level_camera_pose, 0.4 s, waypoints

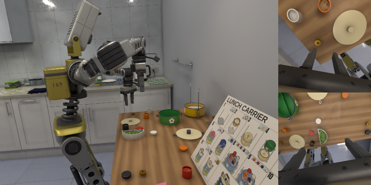R -3 204 951, 0 100 0, 9 0 -100, 110. L -88 384 1291, 0 100 1, -68 1 -74, 44. Base. Camera 481, -1 24 97, 100 6 0
R499551488500600500509500400110 L478596573500600501432501426044 B500500500

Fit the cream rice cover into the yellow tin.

L479607546501600500431500427044
